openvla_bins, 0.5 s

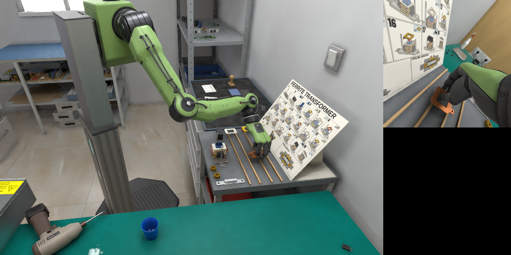R 282 114 986, -1 90 44, 39 41 -83, 4, tips 15 37 124, 23 57 125, 6 56 126, -10 37 62. Base. Camera 1519, -1 -84 -54

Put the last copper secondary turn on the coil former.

128 118 122 128 128 128 1 128 128 128 128 128 128 128 128 128 128 128 128 128 128 128
